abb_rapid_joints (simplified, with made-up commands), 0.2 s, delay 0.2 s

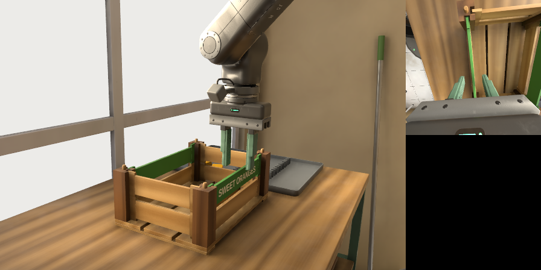R joints -28 38 94 0 47 -100, 498 160 127, 0 0 -100, 78 62 0, 41. Torso joints 484. Base. Camera -106 479 331, 91 -36 -22, -37 -93 2
MoveAbsJ [-28.2,38.5,94.1,-0.3,47.2,-100.1], v10, fine, tool0;
g_MoveTo 40.8;
Set_torso [483.8];
Set_base [0.0,0.0,0.0];

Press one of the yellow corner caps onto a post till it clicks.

MoveAbsJ [-21.7,38.0,86.0,-0.3,55.8,-104.3], v300, fine, tool0;
Set_base [-0.1,0.2,0.0];
